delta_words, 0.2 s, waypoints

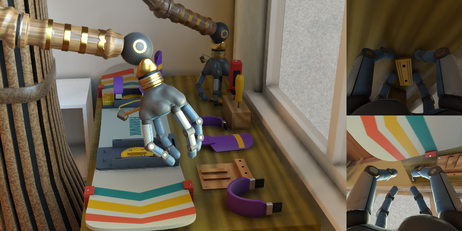R 20 555 1109, 40 88 -25, 79 -20 58, 60, tips 0 -40 179, 40 0 179, 0 40 179, -40 0 179. L 183 725 1959, 0 100 0, 19 0 98, 84, tips 0 52 179, 51 0 178, 0 -52 178, -51 0 179. Base. Camera 743, 0 38 92, 100 1 0

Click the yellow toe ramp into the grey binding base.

R down 1 close 1t500500500i500500500m500500500r500500500 L right 7 near 11 ccw 1t500500500i500500500m500500500r500499500 B500500500
